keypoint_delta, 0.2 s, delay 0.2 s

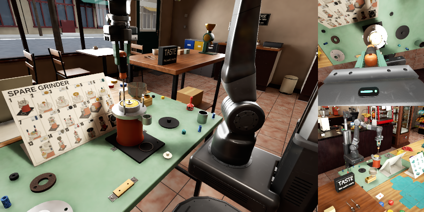R -132 136 665, 1 100 0, 73 -1 68, 31. Base. Camera 515, 2 43 90, 100 -5 0

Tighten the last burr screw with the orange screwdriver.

R502500500538500493458500507 B500500500
